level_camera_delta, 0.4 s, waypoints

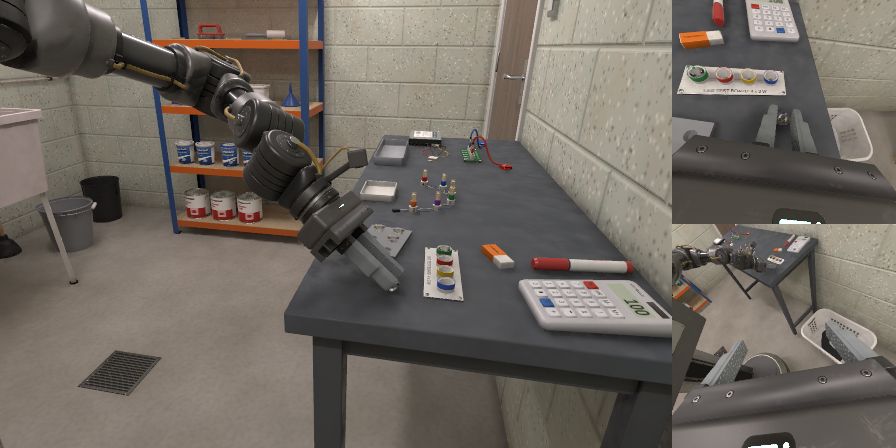R -393 -16 -9, 58 56 59, 67 10 -74, 110. L 72 275 501, 72 60 -34, -43 0 -90, 19. Camera 298, 0 38 93, 100 -1 0

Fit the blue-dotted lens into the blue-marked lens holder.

R500500500 L530460500500500499498
